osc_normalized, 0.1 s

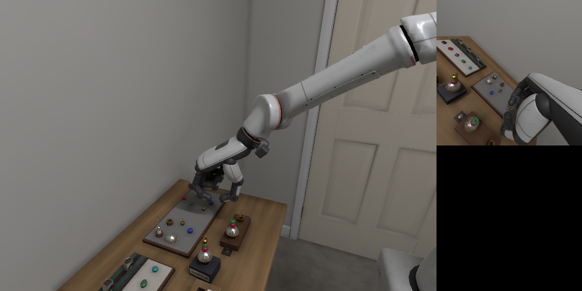R 615 -27 80, -1 0 -100, 98 18 -1, 7, tips 24 46 155, 26 88 157, 9 62 106, -14 57 94, -31 55 85. Camera 391 516 497, 34 -85 -39, -93 -38 1

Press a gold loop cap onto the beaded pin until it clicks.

[0.083, -0.062, -0.033, 0.000, 0.003, 0.059, 0.90, 0.000, 0.000, 0.000, 0.000, 0.000, 0.000, 0.000, 0.000, 0.000, 0.000, 0.000, 0.000, 0.000, 0.000, 0.000]
